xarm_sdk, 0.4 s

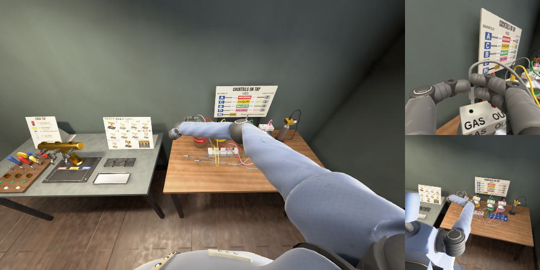R 1040 -39 281, 73 -69 -6, -69 -72 -4, 2, tips 0 -15 159, 15 4 160, -15 15 161. Base. Camera 142 -9 970, 71 -5 -70, -8 -100 0
arm.set_servo_cartesian([1040.1, -38.8, 281.4, -144.1, -85.7, -79.4])
arm.set_gripper_position(13)
arm.move_thumb(0.0, -15.4, 158.5)
arm.move_index(15.2, 3.7, 160.2)
arm.move_middle(-15.2, 15.3, 161.1)
base.move(0.0, 0.0, 0.0)

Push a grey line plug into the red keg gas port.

arm.set_servo_cartesian([1039.9, -36.8, 266.0, -134.4, -83.0, -89.1])
arm.set_gripper_position(0)
arm.move_thumb(0.0, -3.2, 152.1)
arm.move_index(15.2, -5.7, 154.5)
arm.move_middle(-15.2, 3.1, 154.8)
base.move(-0.1, 0.0, 0.0)
